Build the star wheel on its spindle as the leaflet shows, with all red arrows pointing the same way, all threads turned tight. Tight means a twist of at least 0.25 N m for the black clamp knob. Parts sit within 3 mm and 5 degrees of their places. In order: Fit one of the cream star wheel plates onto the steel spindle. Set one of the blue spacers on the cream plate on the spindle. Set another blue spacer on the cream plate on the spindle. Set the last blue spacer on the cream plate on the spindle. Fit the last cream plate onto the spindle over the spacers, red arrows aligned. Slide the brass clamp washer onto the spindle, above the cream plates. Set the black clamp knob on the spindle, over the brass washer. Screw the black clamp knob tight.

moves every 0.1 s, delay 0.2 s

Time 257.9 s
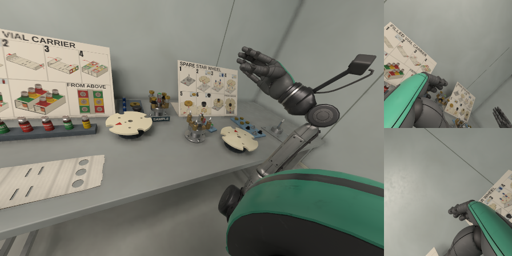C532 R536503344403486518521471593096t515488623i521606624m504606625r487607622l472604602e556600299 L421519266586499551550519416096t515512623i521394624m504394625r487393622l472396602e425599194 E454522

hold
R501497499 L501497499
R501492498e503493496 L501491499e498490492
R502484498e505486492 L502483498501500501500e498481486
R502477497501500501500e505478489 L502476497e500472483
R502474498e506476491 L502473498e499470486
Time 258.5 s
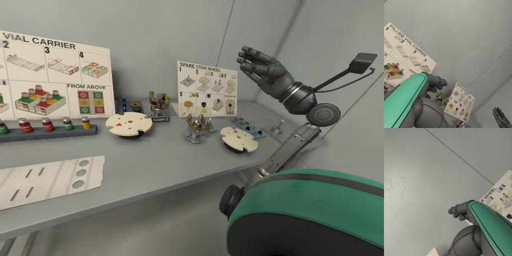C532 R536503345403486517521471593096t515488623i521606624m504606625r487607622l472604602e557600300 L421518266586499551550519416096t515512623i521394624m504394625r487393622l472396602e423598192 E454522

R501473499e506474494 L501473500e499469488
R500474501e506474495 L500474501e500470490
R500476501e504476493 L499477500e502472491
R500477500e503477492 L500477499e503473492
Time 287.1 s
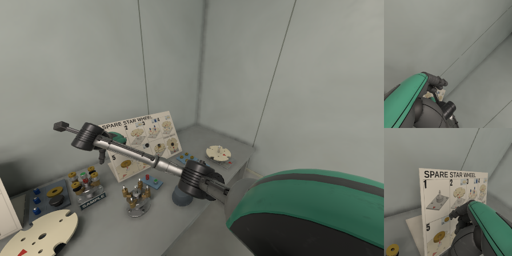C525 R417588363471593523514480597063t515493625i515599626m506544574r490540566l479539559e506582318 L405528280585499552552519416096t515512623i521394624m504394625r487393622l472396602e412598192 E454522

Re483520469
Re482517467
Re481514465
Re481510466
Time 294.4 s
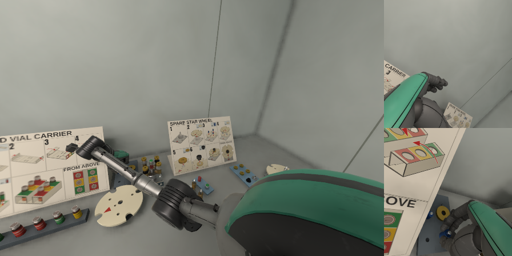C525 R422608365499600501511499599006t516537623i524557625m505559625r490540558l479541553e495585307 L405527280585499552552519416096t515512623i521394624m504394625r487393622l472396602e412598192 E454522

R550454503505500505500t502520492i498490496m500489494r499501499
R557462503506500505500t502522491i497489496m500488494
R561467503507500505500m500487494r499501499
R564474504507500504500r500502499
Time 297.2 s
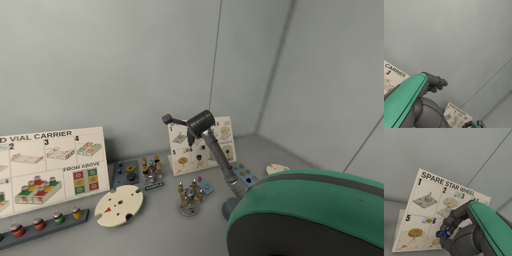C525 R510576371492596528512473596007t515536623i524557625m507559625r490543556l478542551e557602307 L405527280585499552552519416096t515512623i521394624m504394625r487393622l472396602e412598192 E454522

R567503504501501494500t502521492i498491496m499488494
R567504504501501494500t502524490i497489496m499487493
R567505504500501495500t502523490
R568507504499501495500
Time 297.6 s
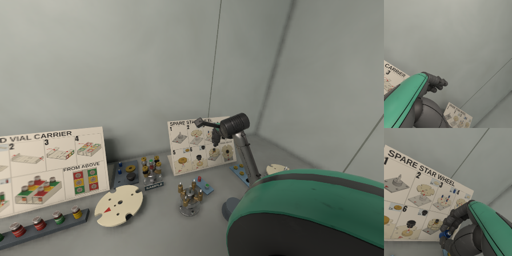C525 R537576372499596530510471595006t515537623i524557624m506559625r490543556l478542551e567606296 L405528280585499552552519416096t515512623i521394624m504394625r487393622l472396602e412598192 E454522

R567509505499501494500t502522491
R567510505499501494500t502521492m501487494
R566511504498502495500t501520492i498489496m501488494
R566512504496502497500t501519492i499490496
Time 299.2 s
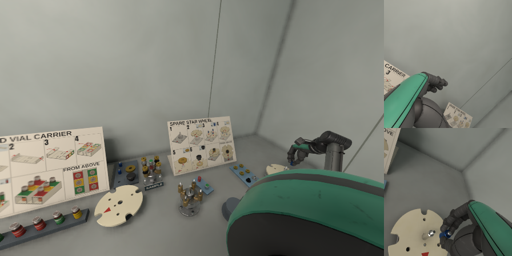C525 R639607379501600502510498599006t515537623i524557624m505559624r490543556l478542551e589590294 L405527280585499553552519417096t515512623i521394624m504394625r487393622l472396602e412598192 E454522

R509524501i497490496
R502513500
hold
R499500500t502521492m500487494
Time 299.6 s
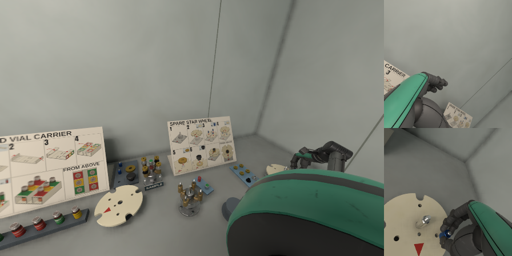C525 R644617380500600500510500599006t515537623i523557624m506559624r490543556l478542551e590588295 L405527280585499552552519416096t515512623i521394624m504394625r487393622l472396602e412598192 E454522

hold
hold
Rt502520492i498491497m499488494
R499499500t501519492
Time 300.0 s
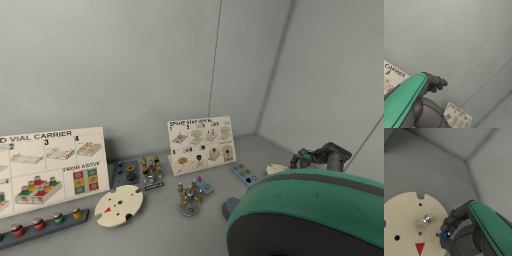C525 R644617380500600500510500599006t515537623i523557624m506559625r490543556l478542551e590588295 L405527280585499552552519417096t515512623i521394624m504394625r487393622l472396602e412598192 E454522

Rt501518493
R499499500t501517494i499492497
Rt501516494m500489495
hold
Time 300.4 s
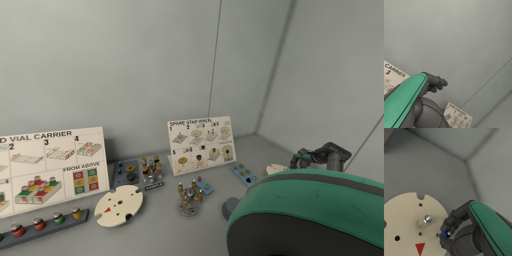C525 R644617380500600500510500599006t515537623i523557625m505559625r490543556l478542551e590589295 L405527280585499552552519417096t515512623i521394624m504394625r487393622l472396602e412598192 E454522

Rt501516494
hold
R499499501502500500500
R497500503504500500500
R497502502
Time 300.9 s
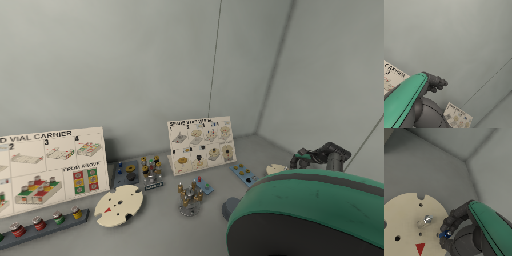C525 R644617380500600500510500599006t515537623i524557625m506559625r490543556l478542551e590589295 L405527280585499552552519416096t515512623i521394624m504394625r487393622l472396602e412598192 E454522

R499504501
R500504500
R500504500
R500504500
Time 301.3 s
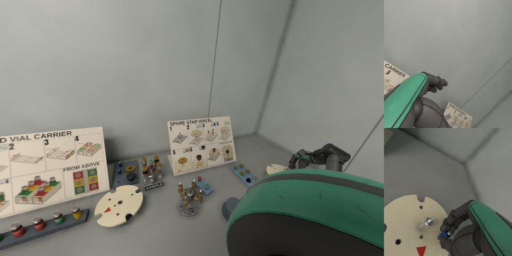C525 R643618381500600503510497599006t515537623i524557625m506559625r490543556l478542551e589590295 L405527280585499552552519417096t515512623i521394624m504394625r487393622l472396602e412598192 E454522

R500504500
R500503500
R500502500
R500501499
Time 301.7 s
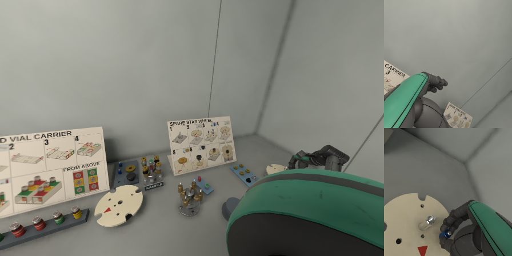C525 R643620381500600503510497599006t515537623i524557625m506559625r490543556l478542551e588591295 L405527280585499552552519417096t515512623i521394624m504394625r487393622l472396602e412598192 E454522

R499501497
hold
R500501499
Rt500510497i498495498m500492496
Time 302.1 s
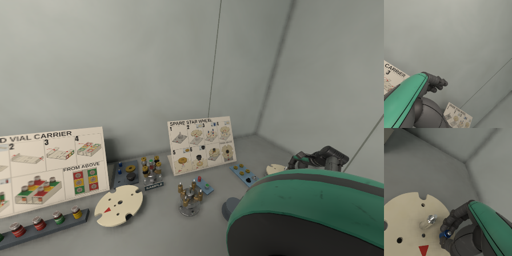C525 R643621380500600503510497599006t515537623i524557625m506559625r490543556l478542551e588591294 L405527280585499552552519416096t515512623i521394624m504394625r487393622l472396602e412598192 E454522

R500501500
hold
Rt501511496
hold
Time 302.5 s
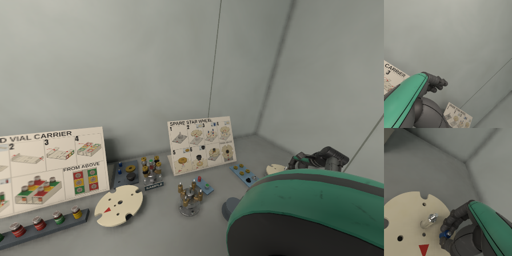C525 R643621380500600503510497599007t515536624i523557625m506559624r490543556l478542551e588591294 L405527280585499552552519416096t515512623i521394624m504394625r487393622l472396602e412598192 E454522

Rt501512495
Rt501514495i499494498m500491496
Rt500508498i499497499m500495498
R500499500t500501500i500499500m500499500
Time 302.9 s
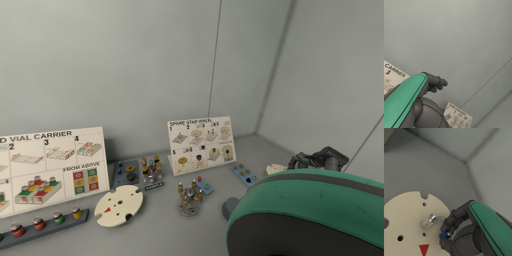C525 R643621380500600503510497599007t515536623i523557625m506559624r490543556l478542551e588591294 L405527280585499552552519417096t515512623i521394624m504394625r487393622l472396602e412598192 E454522

Rt500499500i500501500m500501500
Rt500498500i500502500m500502500
Rt500498500i500502500m500502500
Rt500498500i500503500m500503500
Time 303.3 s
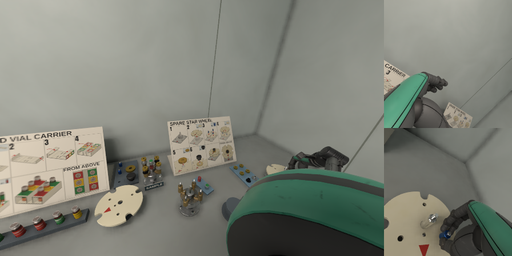C525 R643621380500600503510497599010t515534624i523558625m505560625r490543556l478542551e588591294 L405527280585499552552519417096t515512623i521394624m504394625r487393622l472396602e412598193 E454522

R500499500t500492500i500509500m500508500r500499502l500499502
Rt500487500i500514500m500513500r500500504l500499503
R498491500t500488500i500513500m501511500r500499504l501497504
R493476500501500499500t500492500r500498506l501499505
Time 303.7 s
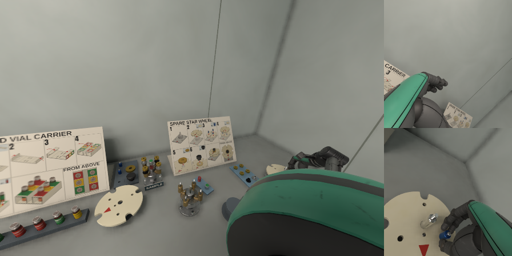C525 R643621380500600503510497599021t515529624i523564625m505566625r490543557l478541552e588591294 L405527280585499552552519417096t515512623i521394624m504394625r487393622l472396602e412598192 E454522

R481463500503499497500l500500503
R462460498507497494500r500500503l500500503
R446464497510495492500r500500502
R437470497513494492500r500500502
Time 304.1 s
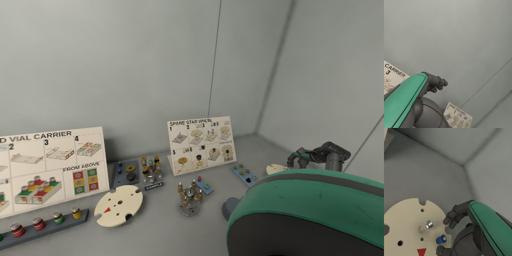C525 R638611380503600506509494599041t515519624i523575625m506575625r490541563l478540557e586595291 L405527280585499552552519416096t515512623i521394624m504394625r487393622l472396602e412598192 E454522

R435475498514494492500l500500501e475528476
R433479498514493493500
R433482498513493495500
R432484498512493497500l501500501
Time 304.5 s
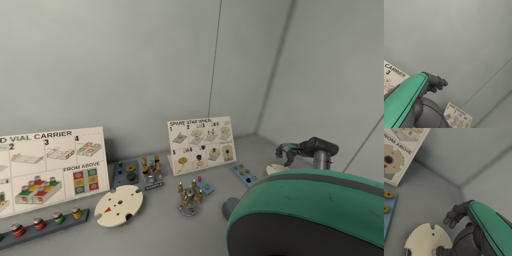C525 R614599380514596524500475597041t515518624i523575625m506575625r490541565l478539559e576606282 L405527280585499552552519416096t515512623i521394624m504394625r487393622l472396602e412598192 E454522

R432486499511492498500
R432487499510492499500
R433488499509492501500
R433489499507492503500
